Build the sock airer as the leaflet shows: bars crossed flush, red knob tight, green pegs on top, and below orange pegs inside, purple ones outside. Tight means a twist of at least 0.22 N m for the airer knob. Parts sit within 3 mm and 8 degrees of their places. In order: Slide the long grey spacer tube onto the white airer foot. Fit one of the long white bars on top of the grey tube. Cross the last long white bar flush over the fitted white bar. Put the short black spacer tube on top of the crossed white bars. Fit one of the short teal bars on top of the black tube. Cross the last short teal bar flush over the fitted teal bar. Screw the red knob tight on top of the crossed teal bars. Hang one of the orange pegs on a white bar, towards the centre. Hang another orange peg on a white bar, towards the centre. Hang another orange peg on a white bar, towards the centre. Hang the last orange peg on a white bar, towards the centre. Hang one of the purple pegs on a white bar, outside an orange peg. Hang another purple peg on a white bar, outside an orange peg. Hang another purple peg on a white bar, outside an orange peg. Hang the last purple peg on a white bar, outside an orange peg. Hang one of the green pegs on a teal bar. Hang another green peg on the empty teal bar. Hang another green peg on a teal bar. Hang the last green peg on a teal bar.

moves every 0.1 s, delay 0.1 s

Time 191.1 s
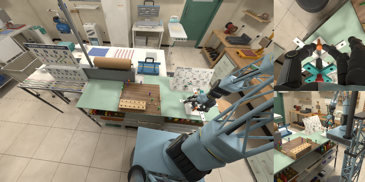C554 R633679338498600501429498570014t500480676i530595676m500518678r470594677e601512285

R543500490500478499500
R532500492500484499500
R517500496500491499500
hold
R500500500
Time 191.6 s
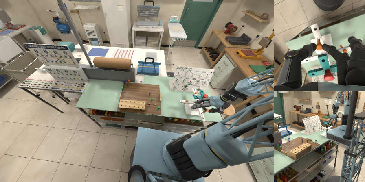C554 R651679334498600501411498546014t500480676i530595676m500518678r470594677e610515282

hold
R500500500500500500500
R500506501
R499514502500500501500
R499518502
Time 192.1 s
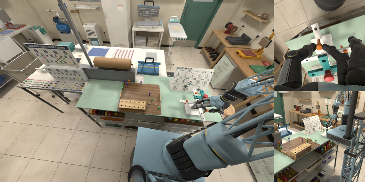C554 R651682334498600501411498546014t500480676i530595676m500518678r470594677e612517283

R500517501
R500520499
R500527499
R500529500
R500525500
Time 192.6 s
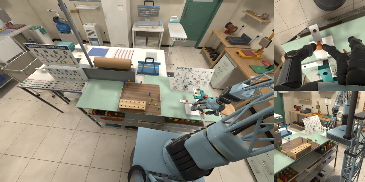C554 R650694334497600501411497546014t500480676i530595676m500518678r470594677e620523289

R500515500
R499506500
hold
hold
R500499500t500506498m500491497
R500497500500499500500t500502499m500498499
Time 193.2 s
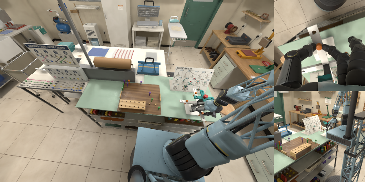C554 R651697335498600501411497546014t500479676i530595676m500517677r470594677e622525291

R500497500t500499500m500500499
R500498500500500500500m500500499
Rt500499500
R500498500t500499500m500501500
R500491500t500496500m500503500
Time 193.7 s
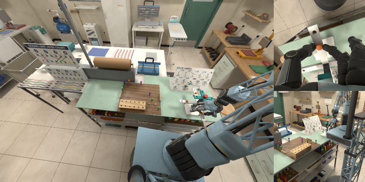C554 R651696335498600501411497546018t500478676i530595676m500519677r470594677e621524290

R497483501500501500500t500492500i500512493m500508501r500513493
R483477507500506503500t500493500i500517491r500519490
R467475514501511506500t500496500i500520487r500523485
R453482522501515508500i500516489
R444491528501517509500i500511491r500506495
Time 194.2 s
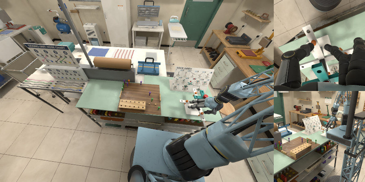C554 R641687338493600502417493555032t500471676i530614666m500527678r470615665e613518287

R441499534501518510500i500511491r500505496
R442502536501517510500
R444505538502516509500r500506495
R445507539502515508500
R445508539502515508500r500505496
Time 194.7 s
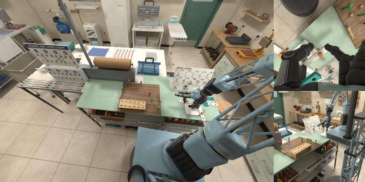C554 R611687356480598508439481577033t500471676i530625657m500527678r470618663e609520296

R444508540502515509500r500505496
R445508540502515509500r500505496
R445508540502515509500r500504496
R445508540502515508500r500503497
R445508540503515508500r500503497
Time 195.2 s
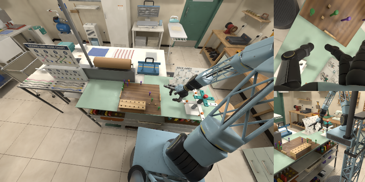C554 R583691377470594517466473590033t500471676i530625657m500527678r470622660e608526310

R445509540503517509500r500505496
R445509539503519510500
R445510539503521511500r500503497
R445509539503522512500
R448510537503523512500
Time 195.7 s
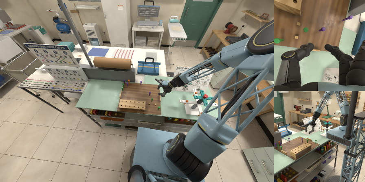C554 R554695397463588531501467594033t500471676i530625657m500527678r470625657e613539326

R451509534503523512500e533551528
R451510534503524513500e525554532
R448510537504526513500e508553539
R445511539504527514500e495552543
R444510538504527514500e490556544
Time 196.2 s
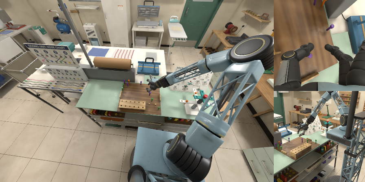C554 R527701416463578550548470583033t500471676i530625657m500527678r470625656e617562344

R446510537504526513500e488562544
R447510537503526513500e482565543
R446511538503527513500e474565542
R444512538503527513500
R445511536504526513500
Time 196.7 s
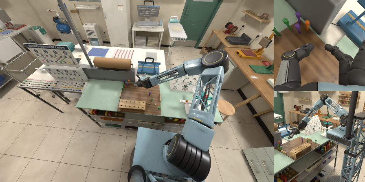C554 R499705436474568568585483550033t500471676i530625657m500527678r470625656e604592365

R449510534504525512500
R459509528503521510500e454545523
R470506520502515507500e465534515
R483504512502509504500
hold
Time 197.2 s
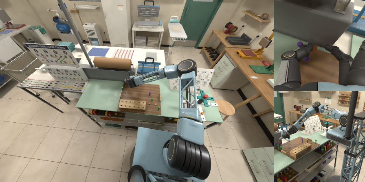C554 R478709451488563577599499516033t500471676i530625657m500527678r470625656e585612376

hold
R501500500
hold
R499505500
R498512499
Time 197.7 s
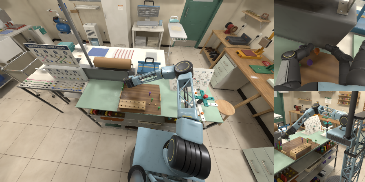C554 R477710451489562578599499515033t500471676i530625657m500527678r470625656e584613376

R498517499
R497518499
R497513498
hold
hold
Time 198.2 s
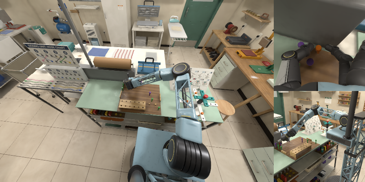C554 R476717451489562578599499515033t500471676i530625657m500527678r470625656e582618377

hold
hold
Rt500502500m500498500
R501500500500499500500t500505500m500495500
Rt500509500m500492500
Rt500505500m500495500
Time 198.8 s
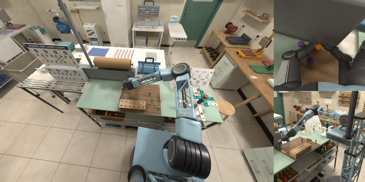C554 R476717451489562578599499515025t500475676i530625657m500523678r470625656e582617377

Rt500505500m500495500
Rt500501500m500498500r500499501
Rt500505499i500498502m500493498r500497503
Rt500501499i500499500m500498499r500500501
Rt500505498i500498502m500493497r500497503
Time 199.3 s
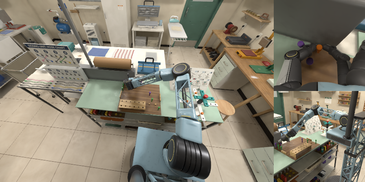C554 R476717451488562578599499515016t500479676i530624658m500519678r470624658e582617377

Rt500508497i500495504m500488496r500495505
Rt500509497i500493506m500486495r500490508
Rt500509497i500491507r500491507
Rt500509497i500492506r500492506
Ri500493505r500492505
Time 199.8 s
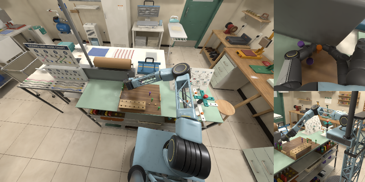C554 R476717451488562578599499516014t500480675i530612668m500517677r470614666e582617377

R500495500t500509497i500497502m500486495r500492505
R502485499500499500500t500510497r500492505
R511475496500497500500i500501499r500492505e518481494
R526469489500494500500r500493504e538473487
R541465484500491501500
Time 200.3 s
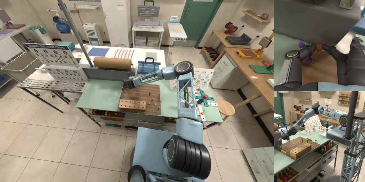C554 R481709449485561577598499520014t500480675i530604673m500518678r470602674e590610374

R549463480500488501500
R552462478500487500500m500485494r500498501
R552462478500487500500e562455457
R552462478499487500500e559455451
R553462478499487500500e553454446
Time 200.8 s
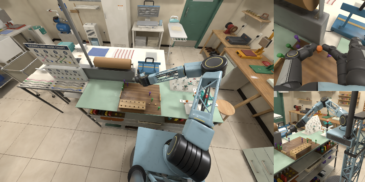C554 R506690438469561573592499540013t500481675i530603673m500517677r470599675e621588355

R553462478500487500500e546451441
R552462478500487501500e539450438
R552462479500487501500e531450436
R552462479499487500500e524451435
R552462479499487500500e516452435
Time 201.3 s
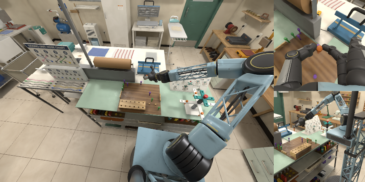C554 R532670427454561564581498559013t500481675i530603674m500517677r470598675e640563324

R552461479500487501500
R553462478500487501500
R553464478500487500500
R554467478500488500500
R557473478499489500500
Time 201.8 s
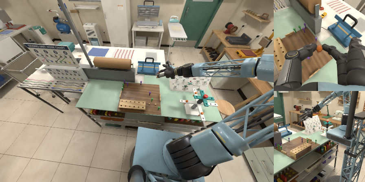C554 R559651415441561553566498575013t500481675i530603674m500517677r470598675e643543293

R561480477499490501500
R563488477500492501500
R563495477500494501500
R563502477500495500500e516509471
R563506477e516512474
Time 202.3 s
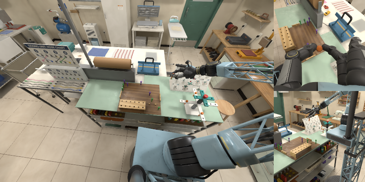C554 R591646403435561545556498583013t500481675i530603674m500517677r470598675e648542274

R563509477499497500500e516514476
R563509477e514514479
R563509478499497500500e514514482
R563509477e514515484
R563509477500498500500e514516485
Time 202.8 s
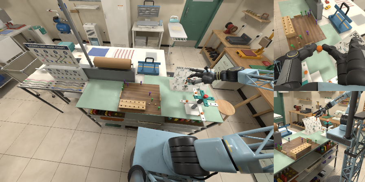C554 R623650391433561542553499585013t500481675i530603674m500517677r470598675e655549263

R563509477500497500500
R563509477
R562510477500498500500
R563510477500498500500
R563510477499497500500
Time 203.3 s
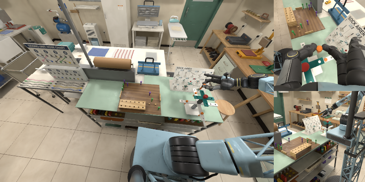C554 R656655379432561540550498587013t500481675i530603674m500517677r470598675e663559257

R562512477499497500500e515527497
R557518475e516530496
R550528471500498500500e516532495
R538538471e515531495
R522545475e513529493
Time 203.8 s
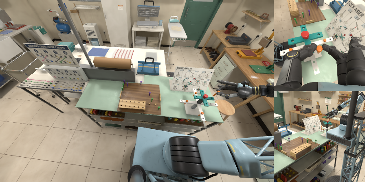C554 R683666365430561537546499589013t500481675i530603674m500517677r470598675e670574255

R509542479e510523492
R501532485e506515493
R498520491e503507496
Re501502499
R499502500
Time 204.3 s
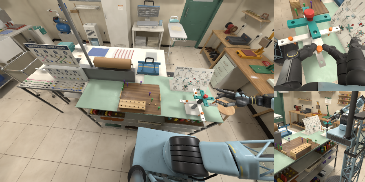C554 R685681358430561537546499589013t500481675i530603674m500517677r470598675e674581251

hold
R500500500500499499500
hold
hold
R496505502499500497500
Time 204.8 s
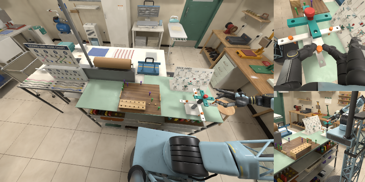C554 R685681358430561537545499589013t500481675i530603674m500517677r470598675e674581252

R494510504499500495500
R495513504500500496500
R498516501
R500522499
R500528500500501499500
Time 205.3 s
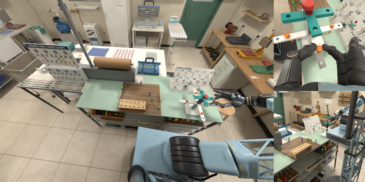C554 R683689359433565536545497589013t500481675i530603673m500517677r470598675e674583253

R500528500
R499523500e505515501
R500513500e504511501
Re501504499
hold
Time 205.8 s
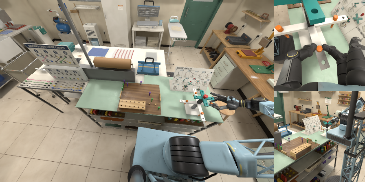C554 R683698359433565537546497589013t500481675i530603673m500517677r470598675e676589254

hold
hold
hold
R499500500500499500500t500505498i500503498m500492497r500499500
Rt500499500i500501500m500499500r500501500
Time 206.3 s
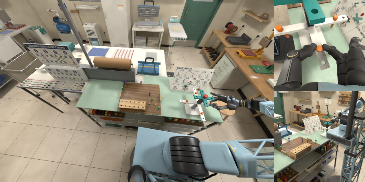C554 R683698359434565536545497589013t500481675i530603674m500517677r470598675e676588254

R500500500m500501500r500501500
Rt500499500
Rm500501500r500499500
R500498500t500499500r500501499
R500489500t500495500i500503498m500505500r500504497
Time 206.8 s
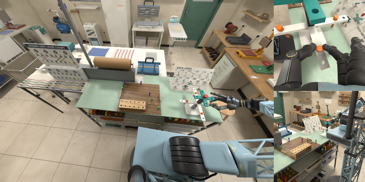C554 R683698359433565536545497589017t500479676i530603673m500520678r470598675e676588254

R499476499t500489500i500512492m500510500r500515491
R497460496t500488500i500516488m500512500r500516490
R494449492t500488500i500515488m500512500r500516489
R487442489t500490500i500510492m500509500r500513490
R476443491499499499500i500509492e477453483
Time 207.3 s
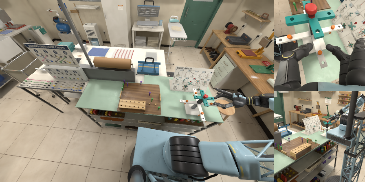C554 R680677356434566536545496589046t500465676i530617664m500534678r470618662e670572249

R460454500498498496500r500506495e474451491
R446468510498497493500e471451502
R438482518497496492500i500505496e471455512
R436491522497496491500r500501499e473461520
R436498523497495491500e473465525
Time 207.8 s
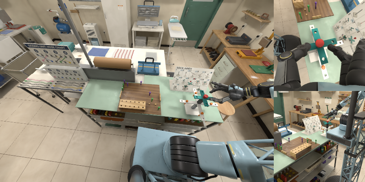C554 R654663361441575530541495591052t500461676i530621660m500536678r470624657e655548251

R436502523497495490500i500504496e473468529
R436506524497496490500e473472533
R437510523497496490500e473475537
R441515522497496490500i500504496e475481540
R446518521497496491500e481488539
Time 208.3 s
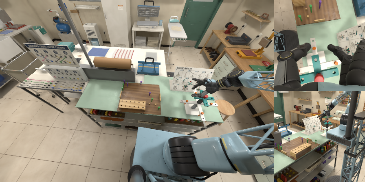C554 R622667373453586522532494595052t500461676i530622660m500537678r470625657e642535269

R450520519497497491500e482492540
R454521518498497491500e485496539
R454521517498497492500i500504496e490502537
R453523518498497492500e493507539
R452524519498497491500e490509544
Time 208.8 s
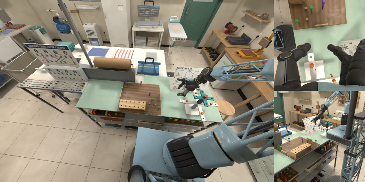C554 R597679382466593515526494596052t500461676i530622659m500537678r470625657e635535290

R450524519497496491500i500503497e486510548
R450523519497496491500e483511550
R451523519498497491500e481514551
R451524519498497491500i500503497e480517552
R449525519498496490500e480523554
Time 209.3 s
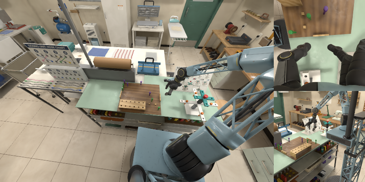C554 R571692392479598508519496598052t500461676i530621660m500537678r470625657e627543316

R447526520498496490500e481532556
R446526521498496490500e483541556
R450524520498497491500i500503497e478539552
R455522518498497492500e467527546
R465517513499497493500e465516536
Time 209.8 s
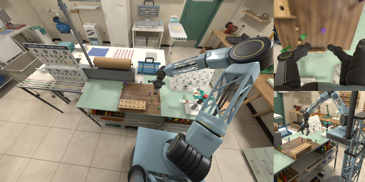C554 R546705402495600502512498599052t500461676i530620661m500537678r470625657e616560343

R474512509499498495500i500503497
R487506505
R496502501500500499500i500503497
Ri500503497
Ri500503497
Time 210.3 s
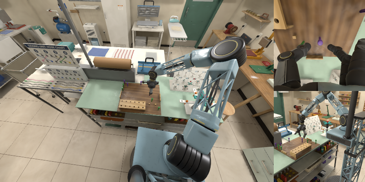C554 R539708405500600501510499599052t500461676i530617663m500537678r470625657e608563350

R500500500t500501500i500507494m500499500
R501508501t500504500i500508493m500496500
R502517502500499500500t500508500m500492500
R502521503t500511500m500489500e500515509
R502520504501499500500t500512500m500488500e501514508
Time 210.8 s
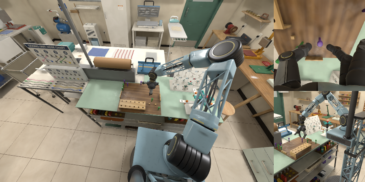C554 R539714405500600501509499600039t500467676i530621660m500530678r470625657e608567353

R501513502t500512500m500488500
R501505500t500502500m500499500
Rt500504499i500502498m500494498r500498502
Rt500502500i500503497m500498500r500500499
R500500500t500505500m500496500r500500499
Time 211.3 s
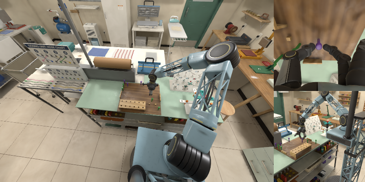C554 R540717406500600502509498600019t500476675i530621661m500519677r470624658e608569354

Ri500504496m500497501r500501499
Rt500501500m500499500
Rt500503498i500502498m500493497r500499502
Rt500507497i500498501m500487494r500493506
R500497499t500509496i500495504m500485493
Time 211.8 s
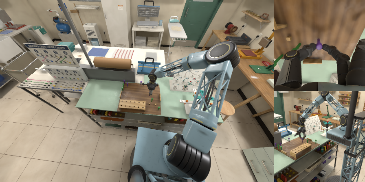C554 R540717406500600502509498600015t500478675i530618663m500517677r470623658e608569354

R501488499i500494505m500486495r500492506
R507480496t500509497i500495503r500492506
R522477489t500509497i500497502r500492506e517481478
R537477482i500497502m500486495r500492505e527479469
R547477477500501500500i500494504r500492505e531476462
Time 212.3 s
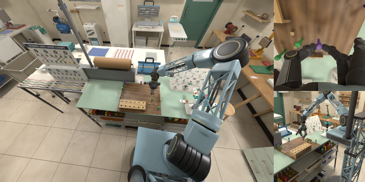C554 R548708402500600502509498600014t500479675i530610669m500517677r470611668e614561345

R550477475i500495503r500492505e531475458
R551477474499501500500r500492505e530476455
R552477474i500498501r500492505e529477453
R552477474499501500500i500497501r500493503e527478451
R552477474e524480450
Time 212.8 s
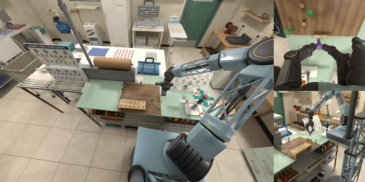C554 R574696388500600503510497599014t500479675i530604673m500517677r470599675e629548322

R552478474499501500500i500496502r500497501e522482448
R552478474i500495502r500498501e519483448
R552478474499501500500e517485448
R551479475499501500500i500496502e514487450
R546482477499501500500i500497501e511490455
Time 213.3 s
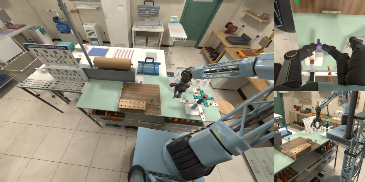C554 R602684375500600502511498599014t500479675i530597675m500517677r470595676e639539294

R538485480e508493462
R528490485500501500500e505495473
R519493491e503497483
R509497496
hold
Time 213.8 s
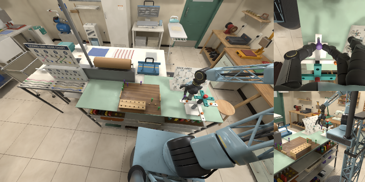C554 R615679368499600503513498599014t500479675i530594676m500517677r470595676e641537281

hold
R500500500
R501502500
R501510500
R500517500
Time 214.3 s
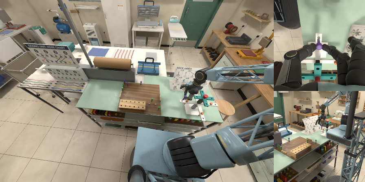C554 R615681368500600502513498599014t500479675i530595676m500517677r470595676e642538282

R500518500
R500518500e506510509
R500523500e508513512
R500528499e508515515
R499527500e507513516
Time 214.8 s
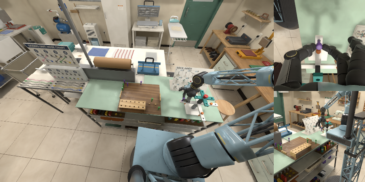C554 R615692368500600502513498599014t500479675i530595676m500517677r470595676e645544288

R500521499e505510512
R500511500
R500503500
hold
hold
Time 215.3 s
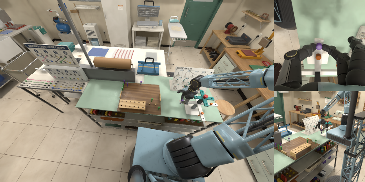C554 R615698368500600502513498599015t500479675i530594676m500517677r470595676e647547292

Rt500506498m500491497
Rt500501499m500498499
Rt500499500m500501500
hold
Rt500499500m500501500
R500498500t500499500
R500490500t500496500m500503500
R498481501500501500500t500491500i500513494m500509500r500512494
